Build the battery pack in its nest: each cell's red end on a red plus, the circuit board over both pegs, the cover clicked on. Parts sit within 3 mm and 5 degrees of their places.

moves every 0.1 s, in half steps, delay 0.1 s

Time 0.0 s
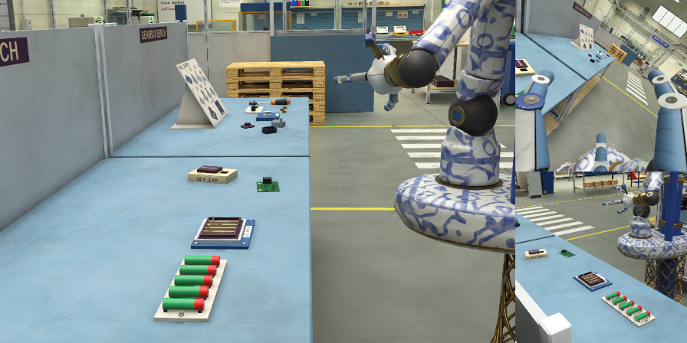C514 R567541617481517597598498519142t500418647i571541647m429541647e633483594

hold
B501503502
B503510506
B506519513
B510529519
B512538525
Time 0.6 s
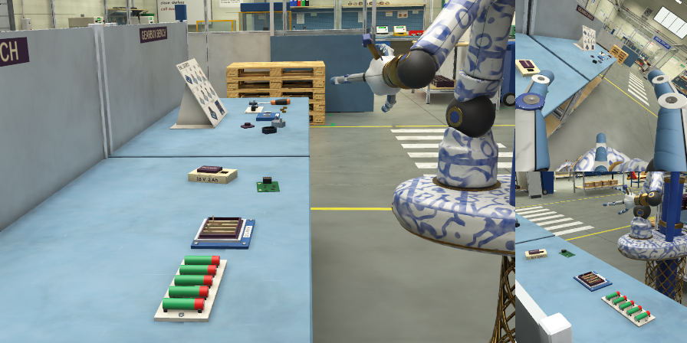C514 R562541609478517596597498523142t500418647i571541647m429541647e628483588

B514546529
B516552534
B517556536
B518559538
B518559538
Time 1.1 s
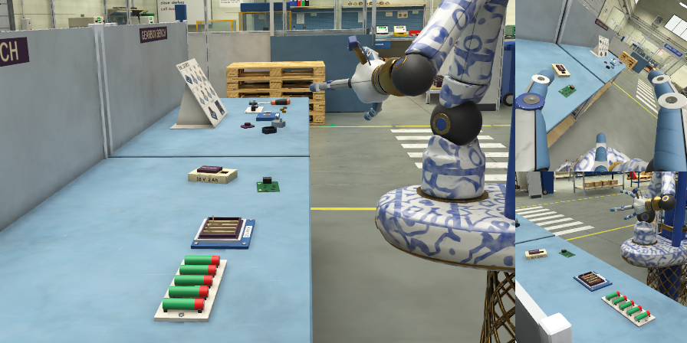C514 R546541576467517593594498534142t500418647i571541647m429541647e615483563

B518558538
B517555537
B515551533
B513544529
B511537524
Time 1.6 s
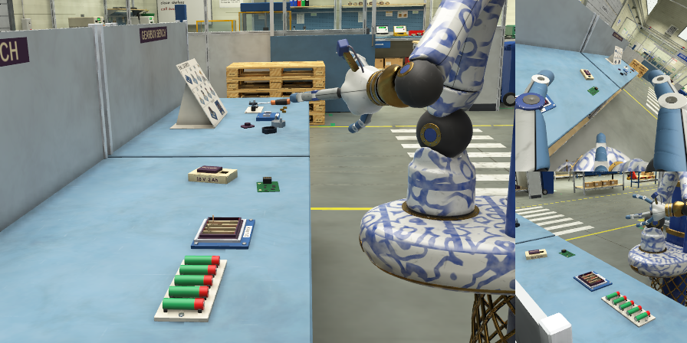C514 R535541541455517588589498546142t500418647i571541647m429541647e605483537

B509527518
B506518511
hold
hold
hold
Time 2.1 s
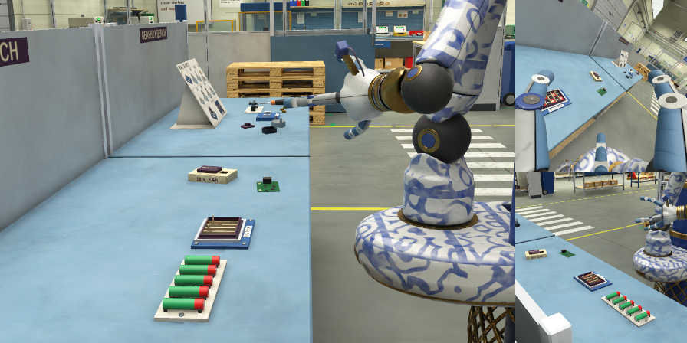C514 R532541530452517586587498549142t500418647i571541647m429541647e602483529

hold
hold
hold
R498502501497502503500
R496508501492504506500
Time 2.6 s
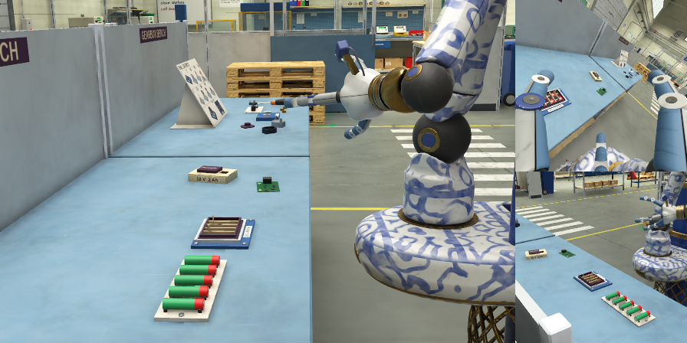C514 R532541531452517586587499549142t500418647i571541647m429541647e602483529

R494516502486506511500e492500499
R491522505480508517500e484498500
R488528505474512522500e483498498
R487534506469516525500e483498496
R485542504463520530500e479500497
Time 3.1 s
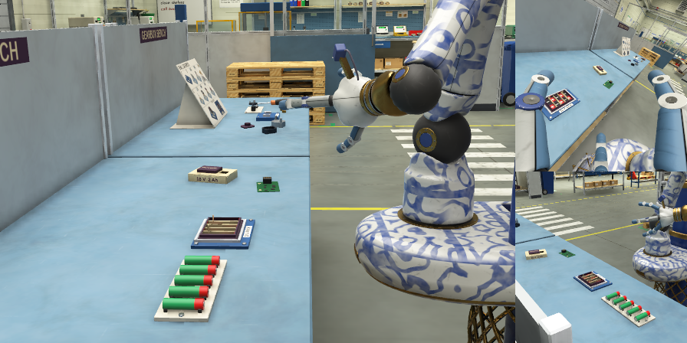C514 R530548532457526586590522538142t500418647i571541647m429541647e599483527

R484546506458524537500e475498498
R481550505453530541500e473498499
R480554504450538546500e469498500
R481558502447546552500e466498502
R480560501442552555500e464498506
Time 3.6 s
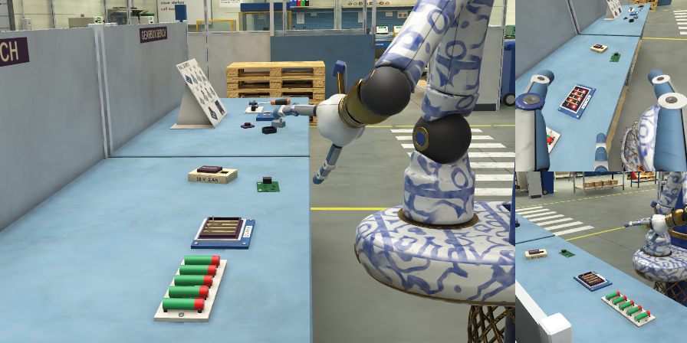C514 R525562532469548582578563493142t500418647i571541647m429541647e592483525

R477560498442558558500e464496509
R475560495441566561500e463498512
R474558493441576561500e463498515
R471554490441584561500e464498519
R467548488443592563500e465498521
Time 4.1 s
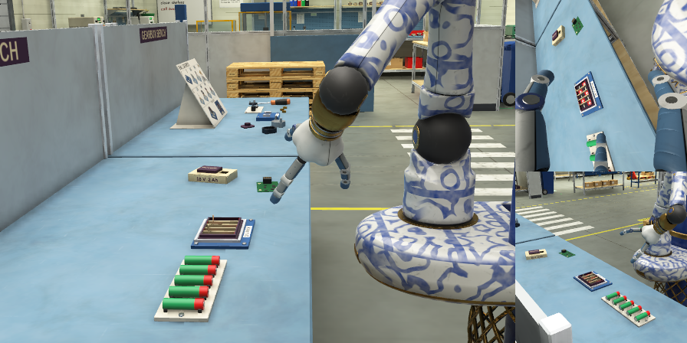C514 R519578530483574565511567426142t500418647i571541647m429541647e583483527

R462542485444598561500e468498524
R459536485443604560500e469496528
R453528487445608556500e473496530
R449520488448610553500e476496530
R443514490450612549500e479498531
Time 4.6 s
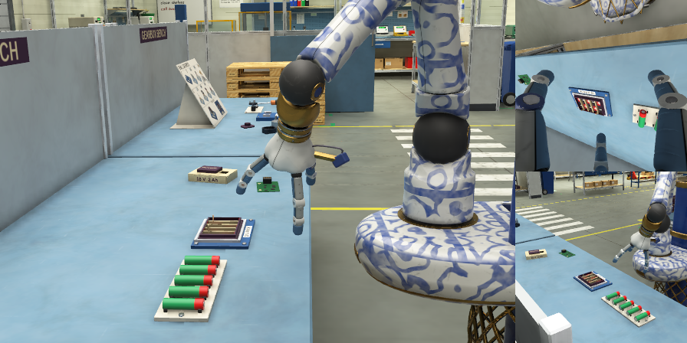C514 R508588525488593536417511445142t500418647i571541647m429541647e575482533

R441506494450610543500e483498532
R438498500449608539500e485498533
R437492502450608536500e490496532
R437486508451604532500e493496529
R438480512453596528500e494498528
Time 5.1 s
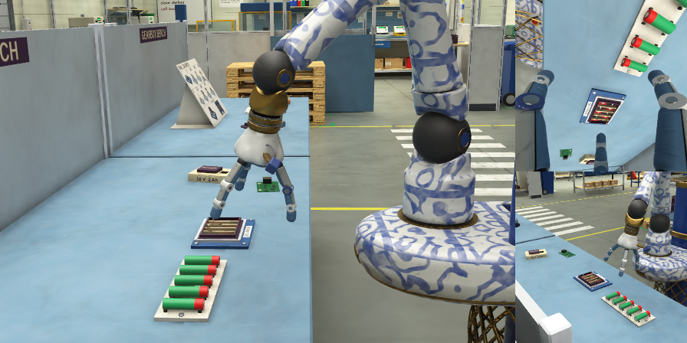C514 R491587524477597509413476543142t500418647i571541647m429541647e570482540

R442478517456590526500e496498527
R444476520458584521500e499498524
R448476522460576520500e499498521
R454476522463568518500e502498519
R462476523469558515500e503498516
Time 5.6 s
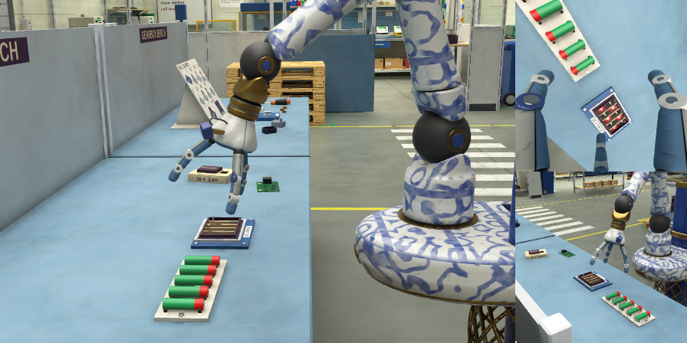C514 R476581528461592496470492595142t500418647i571541647m429541647e569482546

R468478521473548512500e503498513
R474482519478538511500e500498510
R480488514484528508500e501500507
R489492509488518505500
R494496505494508502500
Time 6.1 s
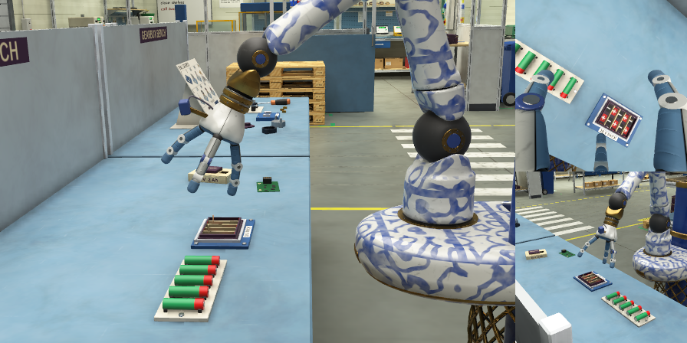C514 R470576532452588493502509600142t500418647i571541647m429541647e569481548

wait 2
R500500500500500500500
hold
R501504492500500497500t500505500i496498500m504498500
R500512472502500493500t500511500i491495500m509495500
R497522443503500487500t500511500i490494500m510494500
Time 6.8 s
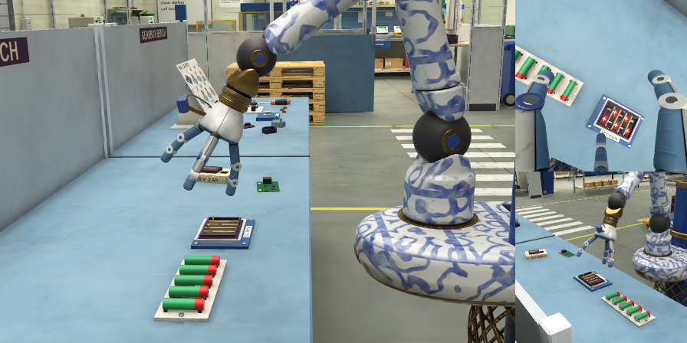C514 R470577531453588493504510599141t500421647i568539647m432539647e568482547

R494532414502500480500t500509500i491495500m509495500
R495540396504502476500t500507500i491495500m509495500
R495544387504502473500t500506500i491495500m509495500
R495544387502500475500t500505500i491495500m509495500
R495544387502500475500t500506500i491495500m509495500
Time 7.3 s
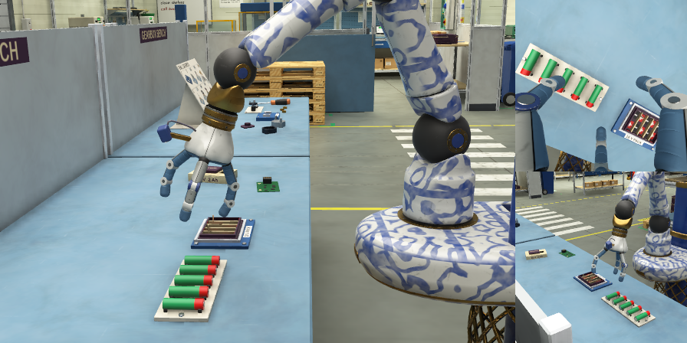C514 R469587507471596496506506600109t500436647i553531647m447531647e552490535

R495544387502500475500t500507500i491494500m509494500
R495544387502500475500t500508500i490494500m510494500
R496544394502502475500t500508500i490494500m510494500
R496542407501502479500t500508500i490494500m510494500
R497538430500500484500t500508500i489494500m511494500
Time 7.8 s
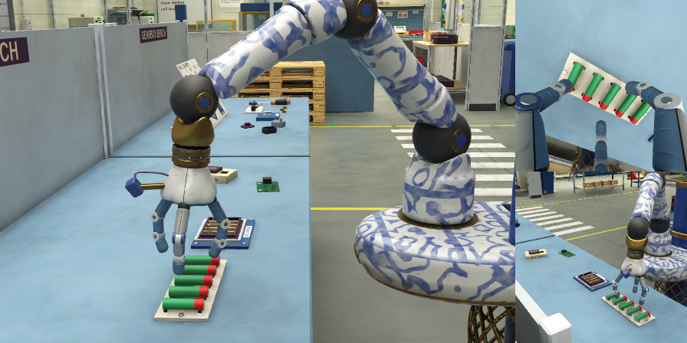C514 R469598479494600500508501600080t500447647i539522647m461522647e535508519

R498530460t500508500i490494500m510494500
R499522483500500497500t500511500i495497500m505497500
R499510496t500512500i496498500m504498500
Ri498499499m502499499
Rt500508498i488493496m512493496
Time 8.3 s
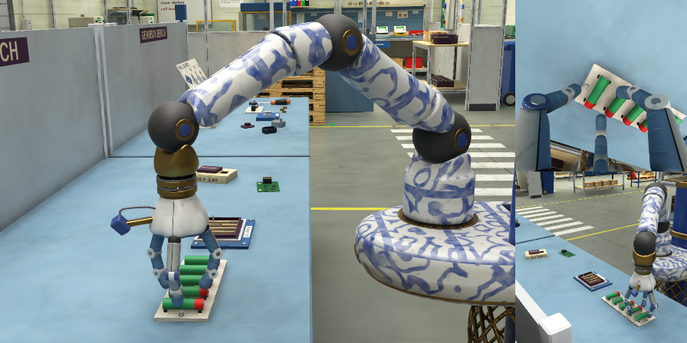C514 R469604471500600500508500600053t500462647i529516647m471516647e532515515

Rt500503500i499500500m501500500
Rt500507498i494497498m506497498
Rt500501501i505503502m495503502
Ri504502501m496502501
Rt500498501
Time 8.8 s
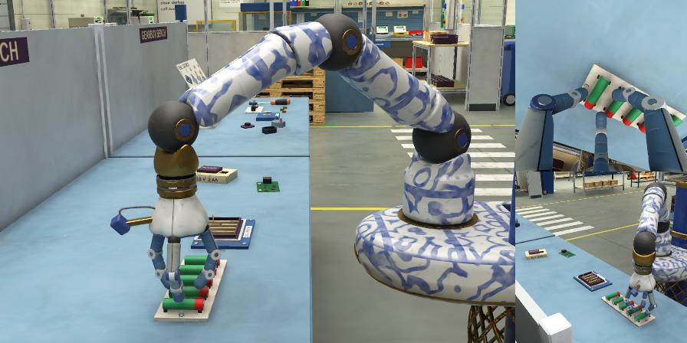C514 R469604471500600500508500600042t500469646i524514646m476514646e532515515

hold
hold
R501510502t500506500i496498500m504498500
R504520502
R504524502t500506500i496498500m504498500
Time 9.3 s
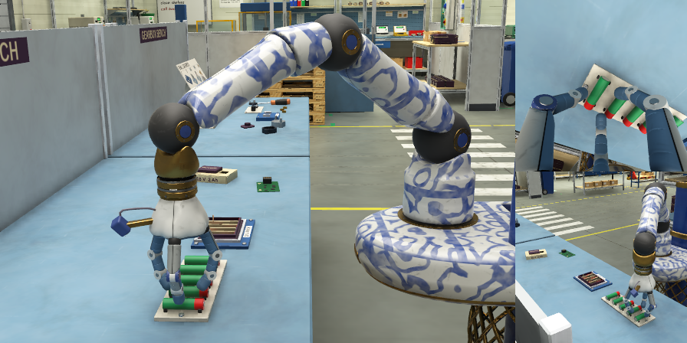C514 R469606471500600500508500600041t500472647i525514647m475514647e532515515

R501522502t500506500i496497500m504497500
R500514500t500506500i496497500m504497500
R500506500t500506500i496497500m504497500
Rt500500499i496498500m504498500
R500500503500502500500t500499499i496498500m504498500
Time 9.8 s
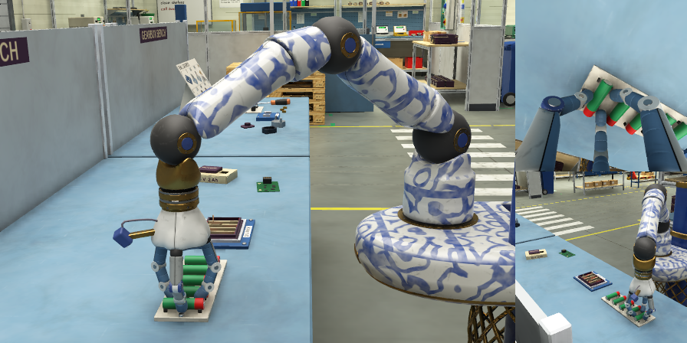C514 R470609471500600500508500600028t500478647i519511647m481511647e531516514

Ri496498500m505498500
Ri496498500m505498500
Ri495498500m505497500
R500500500i495497500m504497500
Ri495497500m505497500
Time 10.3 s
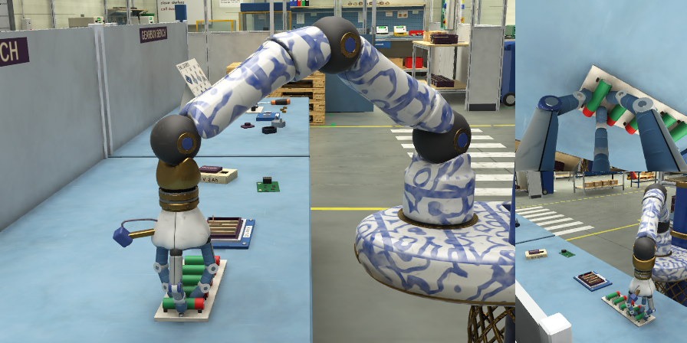C514 R470609471500600500509500600020t500476647i513508647m487508647e531516514

Ri495497500m505497500
Ri495497500m505497500
Ri495496499m506496499
Rt500501500i494496499m506496499
Rt500504499i496497497m504496497
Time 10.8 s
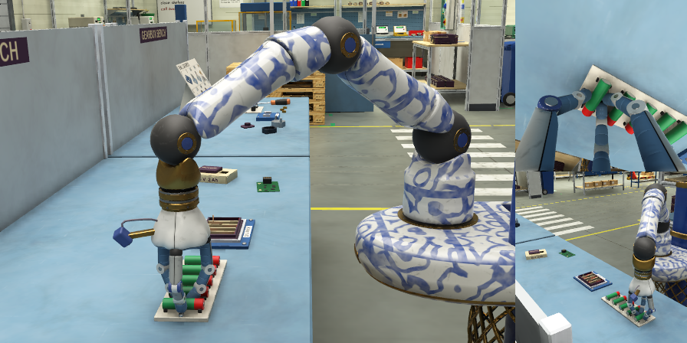C514 R470609472500600500509500600013t500475647i508505648m493505648e531516514

Rt500509496i492495494m508494494
Rt500514495i488492491m512492491
Rt500512495i487492491m513492491
Ri488492492
hold
hold
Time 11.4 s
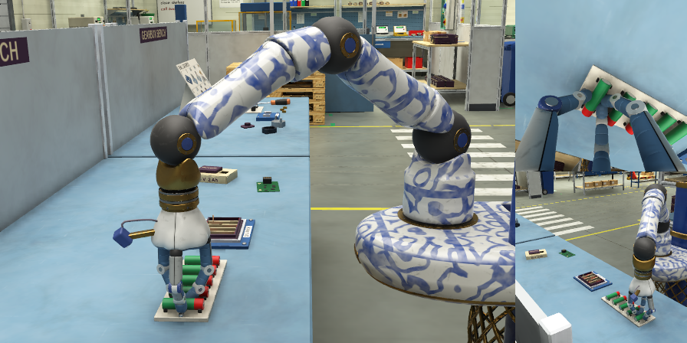C514 R470609471500600500509500600010t500476646i506504646m494505646e531516514

R501476504498500501500
R503454513497500505500
R508452548489500525500
R514462587483500542500
R522472614479500551500
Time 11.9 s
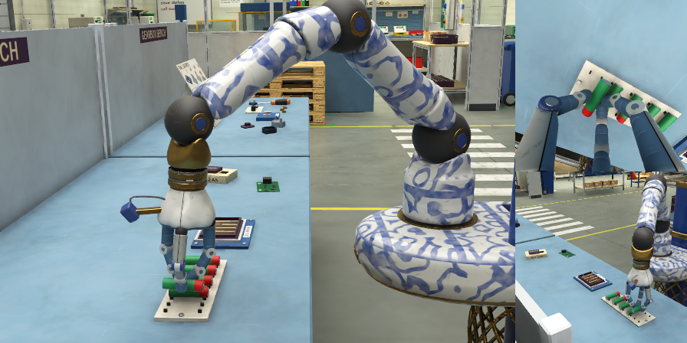C514 R470601480484598493508509599010t500476646i506504646m494505646e541501523

R522482624481500549500
R522492624488500539500
R519494624496502527500
R518498623506504513500
R515500622511504504500
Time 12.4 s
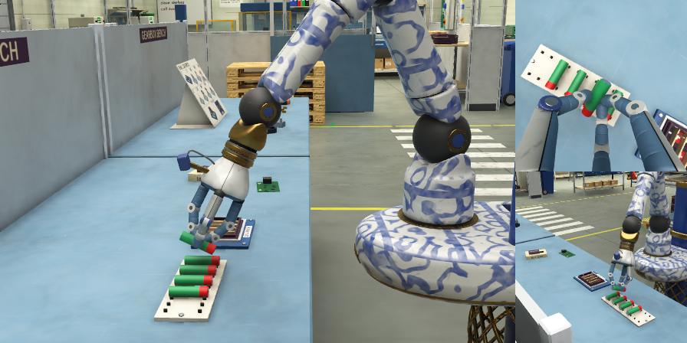C514 R474598513454588485505519598010t500476646i506504646m494505646e558486541

R515500622518504493500e516490536
R514500624526506484500e508494522
R511498620534508475500
R511500618540510467500
R508502607540510464500
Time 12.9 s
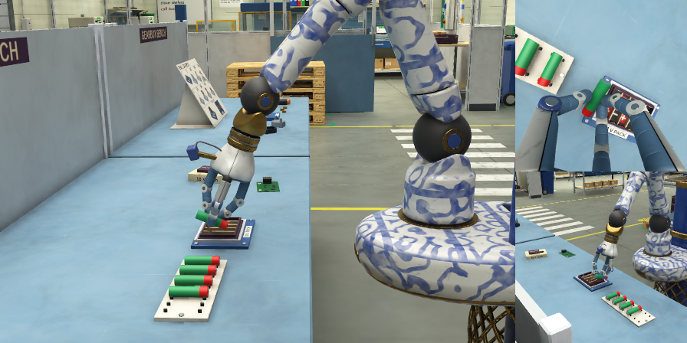C514 R478598545468594508510495599010t500476646i506504646m494505646e558485546

R505506591537510467500
R504514561527506476500
R503520532517504486500
R500514510
hold
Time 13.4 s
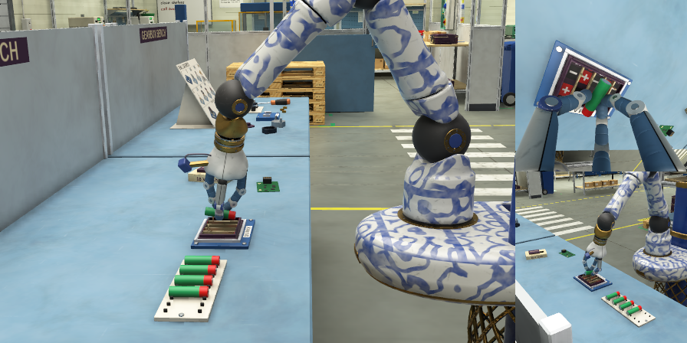C514 R479602559486595528512473596010t500476646i506504646m494505646e550490543

R500500500
hold
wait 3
R498508501501500502500
R500514503500500503500
R500516503
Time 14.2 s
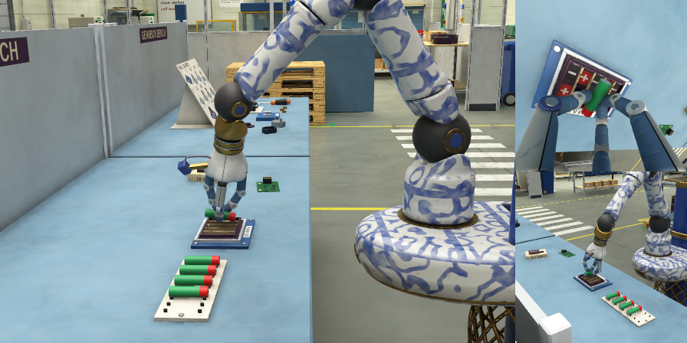C514 R479603559485594529513473595010t500476646i506504646m494505646e549490542

R501512502
R503506500
R504502499
R501504502500498490500
R496506501498500478500
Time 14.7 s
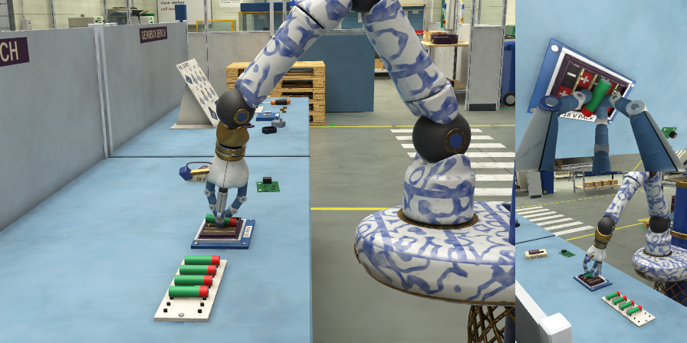C514 R479605560485595529512473595010t500476646i506504646m494505646e548491542

R496504501499500483500
R499502498499500493500
hold
hold
Rt500509497i491494494m509494494
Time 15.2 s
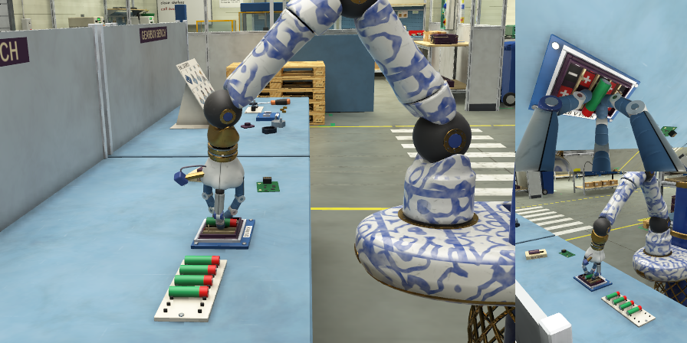C514 R479606559494596528510473596010t500476646i506504646m494505646e544493543

R501500502t500503499i497498498m503498498
Rt500499500i501500500m499500500
Rt500499500i501501500m499501500
Rt500498500i502501500m499501500
R499498498497500500500t500498500i502501500m498501500
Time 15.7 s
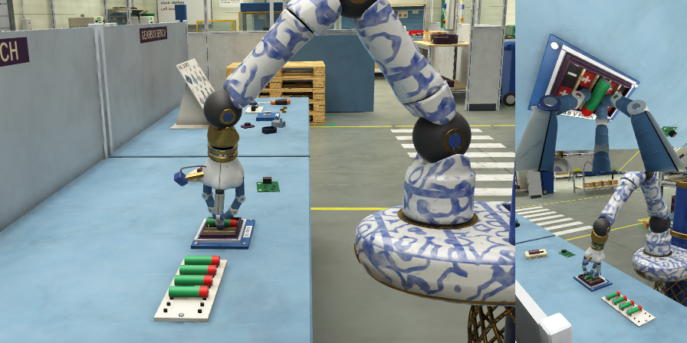C514 R479606560494596528510473596014t500475647i508506646m493506646e544493543

R498486494486500496500t500494500i506503500m494503500
R497476487472500494500t500492500i514508500m486507500
R495480481462498492500t500495500i514507500m486507500
R493492479460498492500t500499500
R494504487473500496500t500503500i505502501
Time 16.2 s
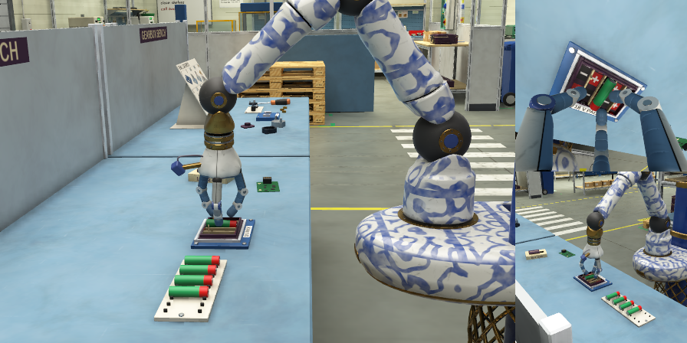C514 R478603555499600505508495600039t500467647i522513646m479513646e544492552

R498512494489500499500t500504500
R500522497t500504499m499500500
R500528500t500503500m499500500
R501522502
hold
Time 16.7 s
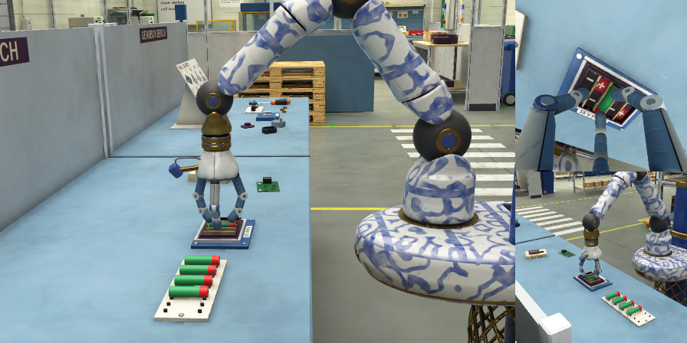C514 R478605555499600501508499600037t500472647i523512645m477512645e543493553

Ri501502502m499502502
R502518499i501503502
Rm499503503
hold
Ri501504503
Ri501504503m498503503
R502514499497500500500t500497500i505506503m495505503
R500496490497500505500t500496500i507507503m492507503
R498478473496500514500t500496500i508507502m491507503
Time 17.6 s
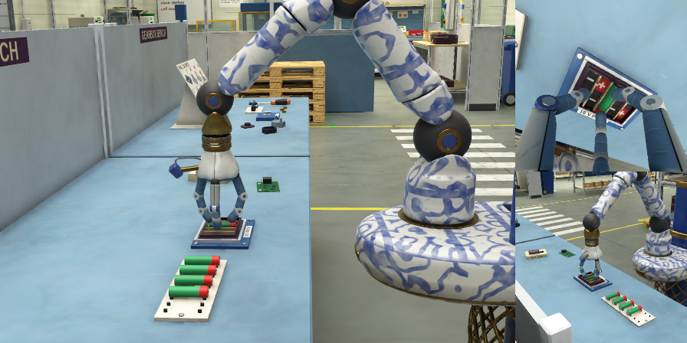C514 R478605554499600501508499600039t500471647i523514646m478514646e544493553

R495470431491500536500m491505502
R494470391487500557500i500499499m499499499
R493480371486500558500i498497498m502497498
R489486364485500548500m503497498
R485492362488498526500
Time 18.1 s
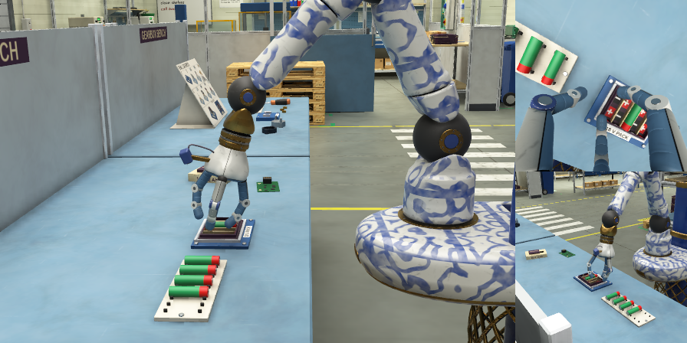C514 R476599531463592492506511599050t500468647i529517647m471517647e558485545

R483498363491498502500
R481504363499498477500e453532440
R479510367508500457500
R478514376515500446500
R482518390516500448500
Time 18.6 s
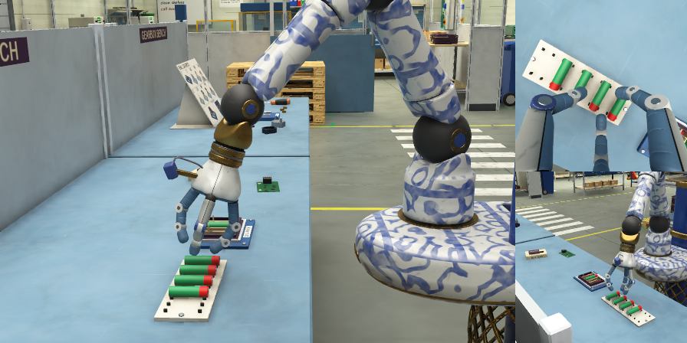C514 R472600496476597492507510599049t500468647i528516646m472517647e545496528

R489522426514500463500
R495524463508500481500
R497514487502500493500
R499504498499500498500
hold
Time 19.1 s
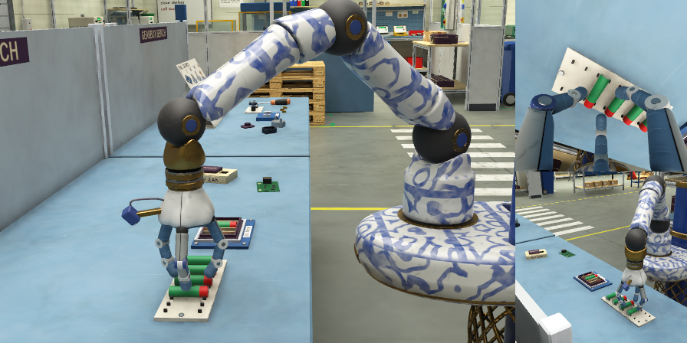C514 R471605482500600501508499600049t500468647i528516646m472516647e535509519

hold
hold
R500500500
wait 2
R500508500t500506500i496498500m504497500
R500518500
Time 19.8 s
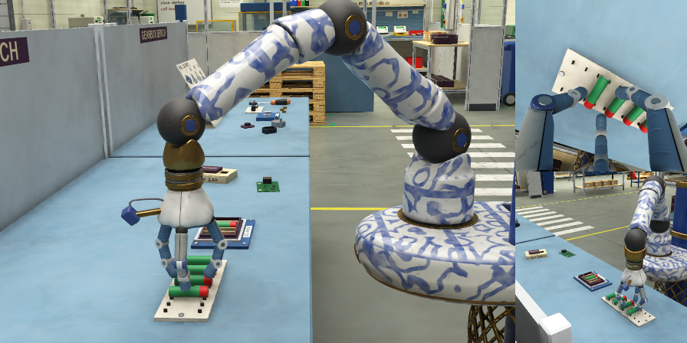C514 R470605482500600500508500600047t500469647i527516646m473516647e535509519

R500524500t500506500i496498500m504498500
R500522500t500506500i496498500m504498500
R500512500t500505500i496498500m504498500
Rt500506500i496498500m504498500
R501500502t500500499i496498500m504498500
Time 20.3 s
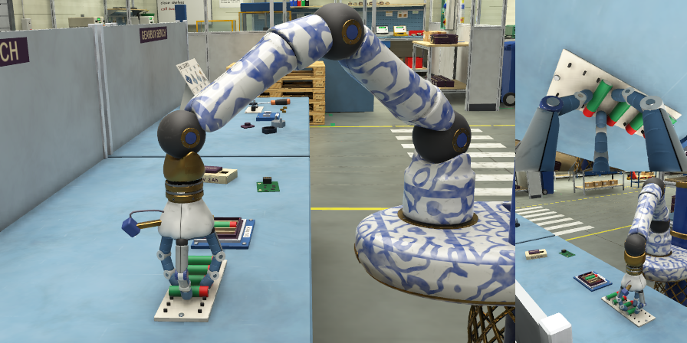C514 R470609482500600500508500600032t500478647i521513646m479512647e533510519

Rt500500499i496498500m504498500
Ri496497500m504497500
Ri496497500m504497500
R500500500t500501500i496497500m504497500
Ri496498500m505498500
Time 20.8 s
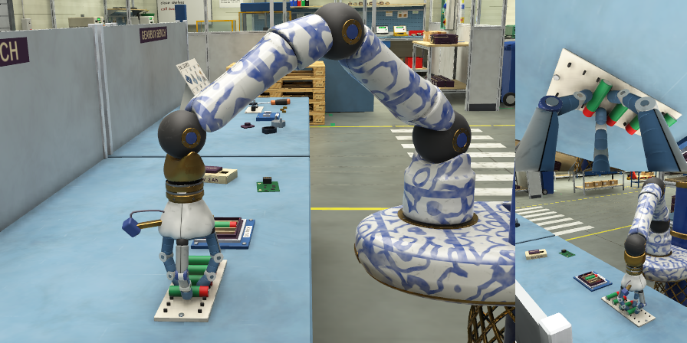C514 R470609482500600500508500600024t500476647i516509646m484509647e533510519

Ri496498500m505498500
Ri496498500m505497500
Ri496497500m505497500
Ri496497500m505496500
Rt500501500i495497500m506496499
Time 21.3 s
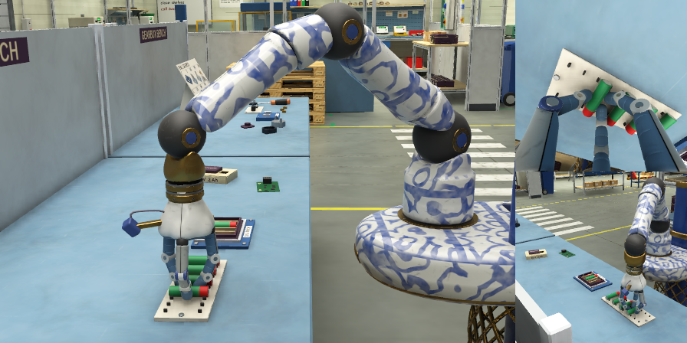C514 R470609482500600500508500600017t500476647i511507647m490507648e533510519

Ri500499500m506495499
Rt500505498i497497498m504496497
Rt500510496i492495494m508494494
Rt500514494i487492491m512492491
Rm511491492
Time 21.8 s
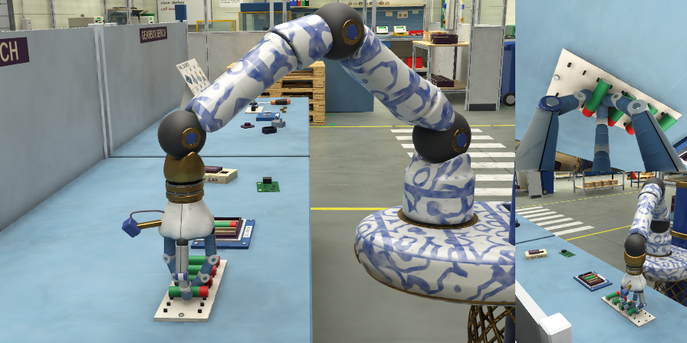C514 R470610482500600500508500600011t500476647i507505645m494505646e533510519

Ri490492494
Rm510490493
Ri491492495m509490493
hold
R500494500
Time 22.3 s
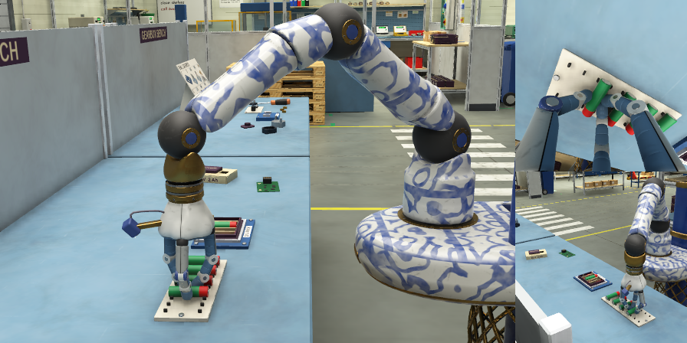C514 R470610482500600500508500600010t500477647i506505646m494505646e533510519

R500474503500498500500
R502454509498490504500
R507452533495464519500i492492494m509490493
R510464556494438534500
R513474569497424541500
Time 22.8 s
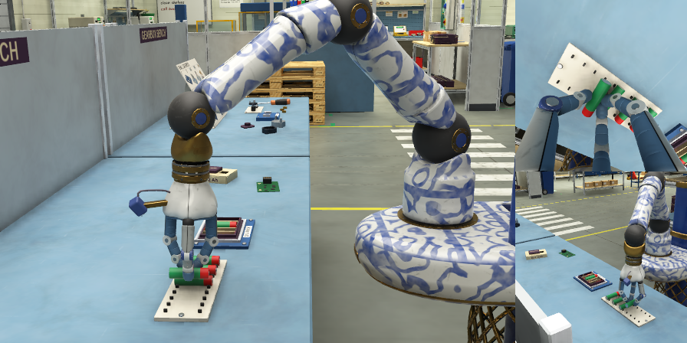C514 R471601488487599496484502599010t500476647i506504646m494505646e541500526

R513482572503420544500
R516488573511420545500i493491494m509489493
R515490575517420543500
R513492575526420535500
R511496579537420529500
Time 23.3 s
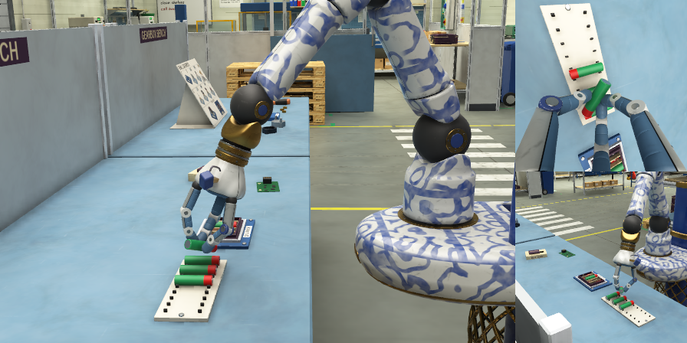C514 R473597508457589485426475562010t500476647i506504645m494504646e555487542

R509500578545422520500
R511502579550422513500t500514494i494492495m508489493
R509502580552420509500
R511502579552420506500
R511500579548420505500e508500560
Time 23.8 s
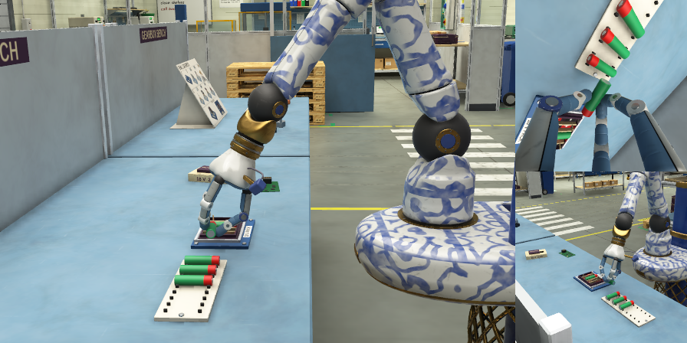C514 R476598528454588491413453484010t500476647i507504645m494504646e559485552

R511502579543418498500i495492495m507489494e505504579
R508502579533420493500e502512597
R507502575525422490500e499524612
R505502576517420489500
R505500579511416488500
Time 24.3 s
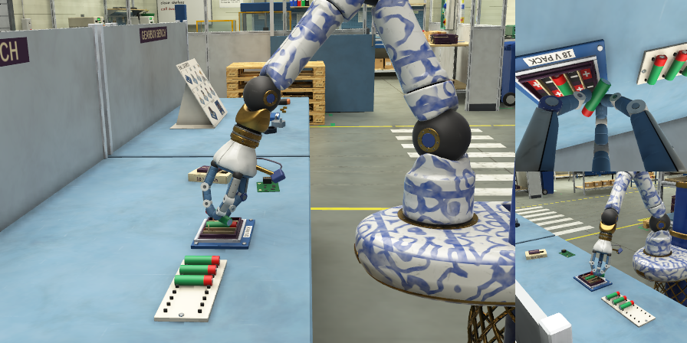C514 R478598548465593486449469420010t500476647i507504645m494504646e559489579

R506502573505420491500
R505504563502430493500
R504514543502450496500i496492496m506489494
R502522524502470499500
R502520509
